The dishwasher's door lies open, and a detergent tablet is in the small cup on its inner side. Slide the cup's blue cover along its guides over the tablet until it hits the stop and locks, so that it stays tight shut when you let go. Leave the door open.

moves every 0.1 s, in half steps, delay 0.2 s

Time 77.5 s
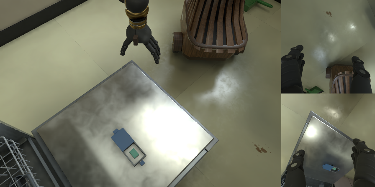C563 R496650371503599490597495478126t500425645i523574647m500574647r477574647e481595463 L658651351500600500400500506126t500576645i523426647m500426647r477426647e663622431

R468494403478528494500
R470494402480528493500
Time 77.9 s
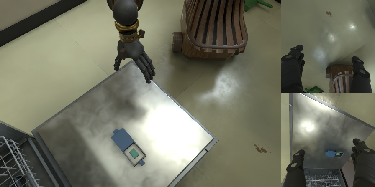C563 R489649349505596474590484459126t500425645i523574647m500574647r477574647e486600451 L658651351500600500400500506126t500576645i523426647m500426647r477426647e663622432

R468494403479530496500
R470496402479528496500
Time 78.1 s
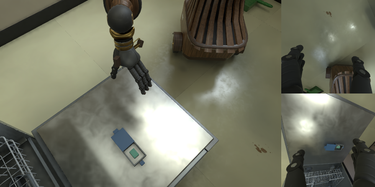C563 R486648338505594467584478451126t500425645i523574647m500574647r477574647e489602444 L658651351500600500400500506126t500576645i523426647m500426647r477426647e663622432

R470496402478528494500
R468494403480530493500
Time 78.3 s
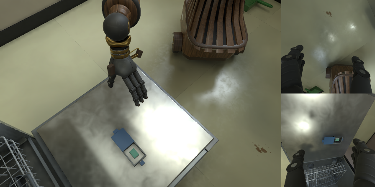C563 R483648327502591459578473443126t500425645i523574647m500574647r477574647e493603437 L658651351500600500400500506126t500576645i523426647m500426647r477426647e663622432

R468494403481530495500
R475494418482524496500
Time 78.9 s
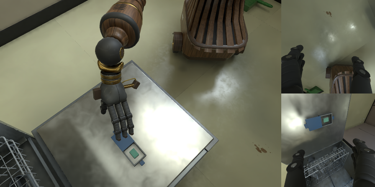C563 R474646300495582443558456431126t500425645i523574647m500574647r477574647e502600416 L658651351500600500400500506126t500576645i523426647m500426647r477426647e663622432

hold
hold
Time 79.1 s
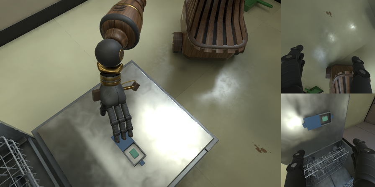C563 R474647299495582443558456431126t500425645i523574647m500574647r477574647e502600414 L658651351500600500400500506126t500576645i523426647m500426647r477426647e663622432

hold
R500500500
R500508500e502508499 L500508500e500508500
R500520500e500522500 L500520500e500522500
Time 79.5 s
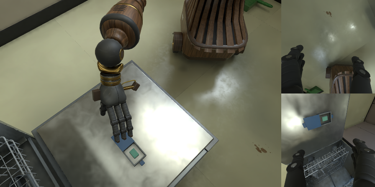C563 R474647299495582443558456431126t500425645i523574647m500574647r477574647e502600415 L658651351500600500400500506126t500576645i523426647m500426647r477426647e663622432

R500534500e500536500 L500534500e500536500
R500546500e502542499 L500546500e500542503
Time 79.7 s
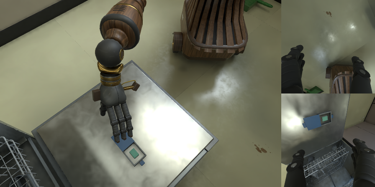C563 R474647299495582443558456432126t500425645i523574647m500574647r477574647e502601414 L658652351500600500400500506126t500576645i523426647m500426647r477426647e663622432

R500552500e504544499 L500552500e501542504
R500544500e502542499 L501546502e500542503
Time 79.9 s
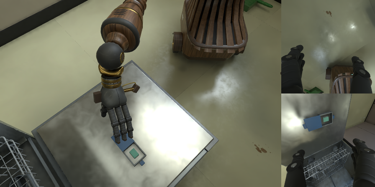C563 R474651299495582443558456431126t500425645i523574647m500574647r477574647e502604414 L658656351500600500400500506126t500576645i523426647m500426647r477426647e663626432

R500540500e500542500 L500540500e501542502
R500540500e500542500 L500538500e500542500
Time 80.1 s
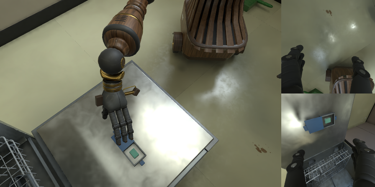C563 R474657299495582443558456431126t500425645i523574647m500574647r477574647e502609414 L658662351500600500400500506126t500576645i523426647m500426647r477426647e664631432

R500542500e500542500 L500540500e500542500
R500538500e500542500 L500540500e500542500
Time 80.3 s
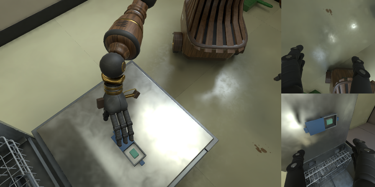C563 R474662299495582443558456431126t500425645i523574647m500574647r477574647e502614414 L658666351500600500400500506126t500576645i523426647m500426647r477426647e664636432

R500540500e500542500 L500540500e500542500
R500540500e500542500 L500540500e500542500
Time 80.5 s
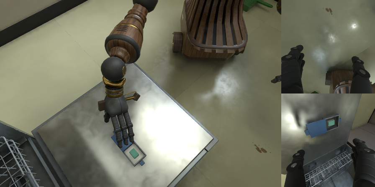C563 R474667299495582443558456431126t500425645i523574647m500574647r477574647e502619414 L658671351500600500400500506126t500576645i523426647m500426647r477426647e664640432

R501538502e500542500 L500538500e500542500
R501530502e498540501 L500530500e500540497
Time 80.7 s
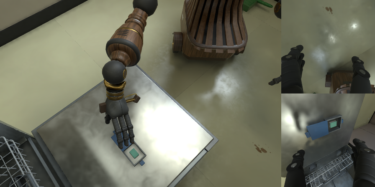C563 R474671299495582443558456431126t500425645i523574647m500574647r477574647e502623414 L658676351500600500400500506126t500576645i523426647m500426647r477426647e664645432

R500518500e498530501 L500518500e499530496
hold
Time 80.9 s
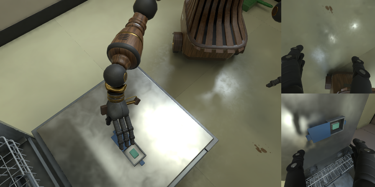C563 R474676299495582443558456431126t500425645i523574647m500574647r477574647e502628414 L658680351500600500400500506126t500576645i523426647m500426647r477426647e664650432

hold
hold
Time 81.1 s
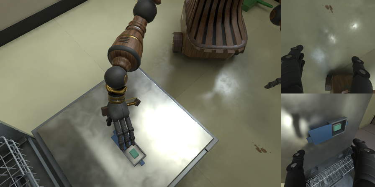C563 R474678299495582443558456431126t500425645i523574647m500574647r477574647e502632415 L658682351500600500400500506126t500576645i523426647m500426647r477426647e664653431

hold
hold
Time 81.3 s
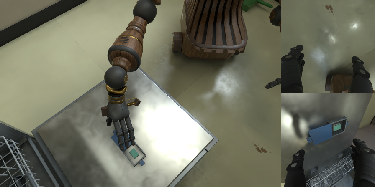C563 R474678299495582443558456432126t500425645i523574647m500574647r477574647e502632414 L658682351500600500400500506126t500576645i523426647m500426647r477426647e664653431

R506518501
R508536501
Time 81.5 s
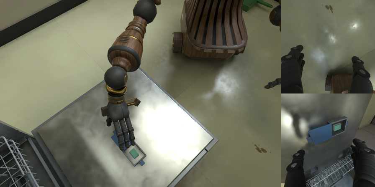C563 R474678299495582443558456431126t500425645i523574647m500574647r477574647e502632414 L658682351500600500400500506126t500576645i523426647m500426647r477426647e664653431

R511540501
R512532499
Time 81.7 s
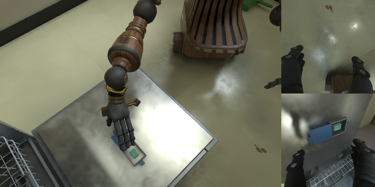C563 R474679299495582443558456432126t500425645i523574647m500574647r477574647e503632414 L658682351500600500400500506126t500576645i523426647m500426647r477426647e664653431

R514518489
R520506480
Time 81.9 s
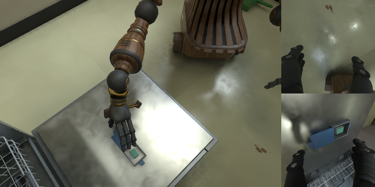C563 R476684299495582443558456431126t500425645i523574647m500574647r477574647e504633414 L658682351500600500400500506126t500576645i523426647m500426647r477426647e664653431

R528500471
R532498463
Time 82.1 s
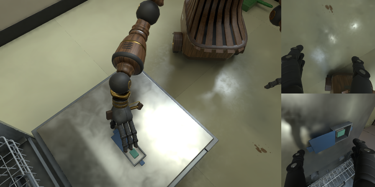C563 R477686298495582443558456431126t500425645i523574647m500574647r477574647e506633413 L658682351500600500400500506126t500576645i523426647m500426647r477426647e664653431

R538498458
R538498458t500502501
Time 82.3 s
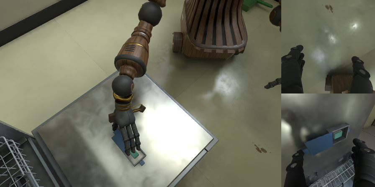C563 R480686295495582443558456431126t500423644i523574647m500574647r477574647e508633410 L658682351500600500400500506126t500576645i523426647m500426647r477426647e664653431

R534498462t500503501
R530500467t500504502
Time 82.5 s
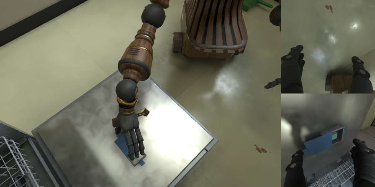C563 R484686291495582443558456431126t500422644i523574647m500574647r477574647e512631406 L658682351500600500400500506126t500576645i523426647m500426647r477426647e664653431

R523500475
R520498480t500505502
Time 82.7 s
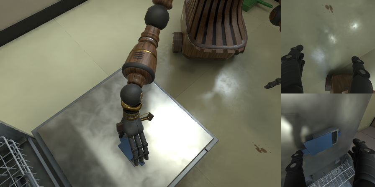C563 R488686287495582443558456431126t500422644i523574647m500574647r477574647e515630402 L658682351500600500400500506126t500576645i523426647m500426647r477426647e664653431

R515498483t500506503
R513500487
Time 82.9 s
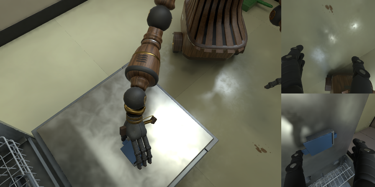C563 R490687284494582443558457431126t500421644i523574647m500574647r477574647e517628399 L658683351500600500400500506126t500576645i523426647m500426647r477426647e664653431

R513498487t500507503
R513498487t500510504
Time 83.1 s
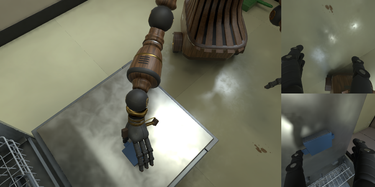C563 R491687282494582443558457431126t500421644i523574647m500574647r477574647e518627397 L658683351500600500400500506126t500576645i523426647m500426647r477426647e664653431

Rt500513505
Rt500516507
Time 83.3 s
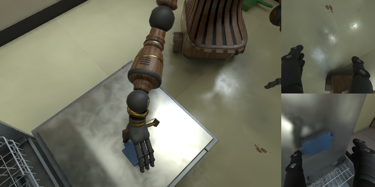C563 R492686281494582444559457431126t500418642i523574647m500574647r477574647e518626396 L658682351500600500400500506126t500576645i523426647m500426647r477426647e664653431

Rt500518508
Rt500519508
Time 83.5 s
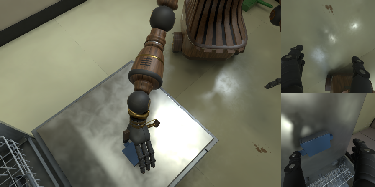C563 R492687281494583444559458431126t500416641i523574647m500574647r477574647e519626395 L658682351500600500400500506126t500576645i523426647m500426647r477426647e664653431

R505498496t500521508
R495496509t500522509
R483490523t500523509
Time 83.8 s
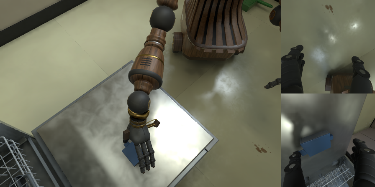C563 R492687281494583444559458431126t500417641i523574647m500574647r477574647e519626395 L658682351500600500400500506126t500576645i523426647m500426647r477426647e664653431

R480472536t500520507
R484448545
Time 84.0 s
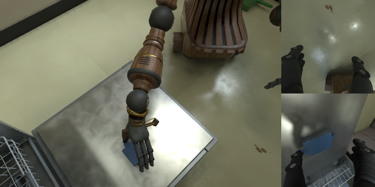C563 R491687283494583444559457431126t500425645i523574647m500574647r477574647e518627397 L658683351500600500400500506126t500576645i523426647m500426647r477426647e664653431

R490434556t500500499 L500500500
R497426565t500489496 L500500500
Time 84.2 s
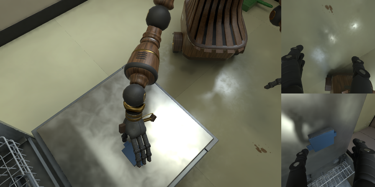C563 R489682287494582443558456431119t500437649i523574647m500574647r477574647e515630401 L658683351500600500400500506126t500576645i523426647m500426647r477426647e663653431

R503424566t500486496
R502432562t500488496
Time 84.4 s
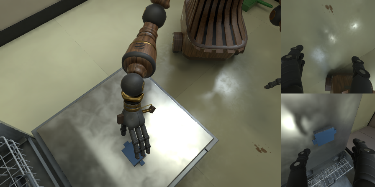C563 R488675293494582443558456432118t500438649i523574647m500574647r477574647e512633408 L658683351500600500400500506126t500576645i523426647m500426647r477426647e664653431

R501450547
R502466532
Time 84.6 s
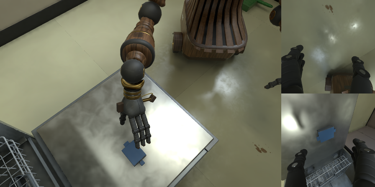C563 R489666300494582443558456432126t500429647i523574647m500574647r477574647e507635415 L658683351500600500400500506126t500576645i523426647m500426647r477426647e664653431

R499482516
hold
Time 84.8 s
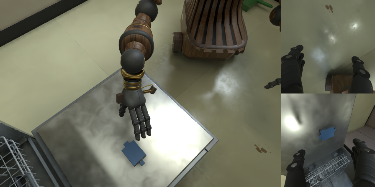C563 R489662305494582443558456432126t500425645i523574647m500574647r477574647e504636420 L658683351500600500400500506126t500576645i523426647m500426647r477426647e664653431

hold
R500500500
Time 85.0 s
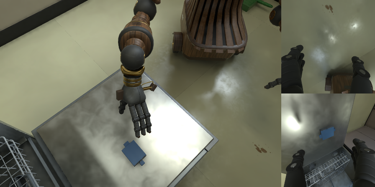C563 R489660306495582443558456432126t500425645i523574647m500574647r477574647e502636421 L658683351500600500400500506126t500576645i523426647m500426647r477426647e664653431

hold
hold
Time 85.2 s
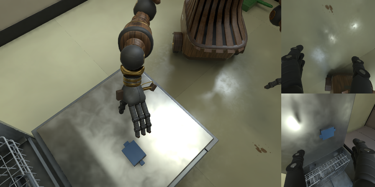C563 R489660306495582443558456432126t500425645i523574647m500574647r477574647e502635421 L658683351500600500400500506126t500576645i523426647m500426647r477426647e664653431

hold
hold
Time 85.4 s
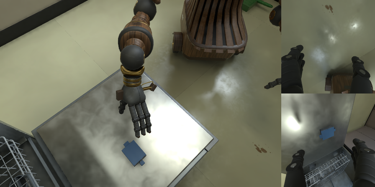C563 R489660306495582443558456431126t500425645i523574647m500574647r477574647e502635421 L658683351500600500400500506126t500576645i523426647m500426647r477426647e663653431

hold
hold
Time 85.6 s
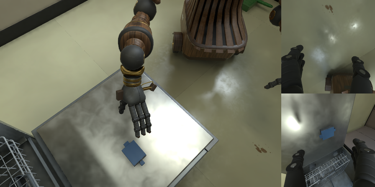C563 R489660306495582443558456431126t500425645i523574647m500574647r477574647e502635421 L658683351500600500400500506126t500576645i523426647m500426647r477426647e663653431

done
